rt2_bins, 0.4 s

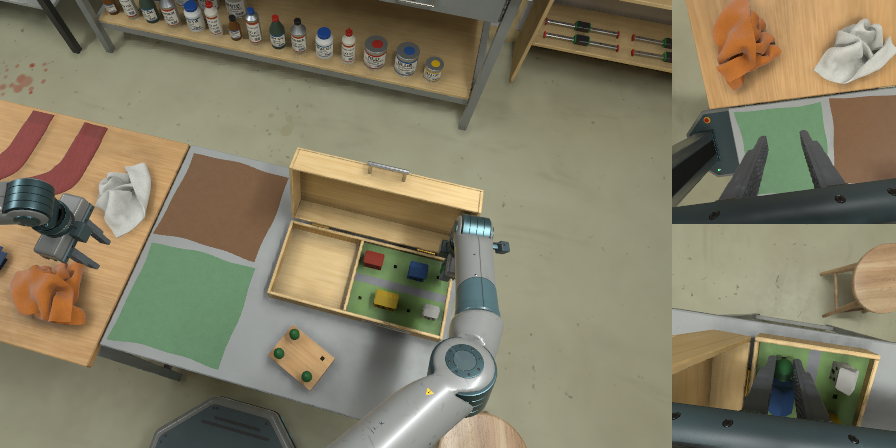R 709 -522 87, -1 0 -100, -100 0 1, 25. L 494 274 255, 0 0 -100, 100 1 0, 49. Base. Camera 268 -339 1265, 39 10 -92, 25 -97 0

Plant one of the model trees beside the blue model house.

0 127 129 128 128 128 128 213 128 128 128 128 128 128 158 128 128 128
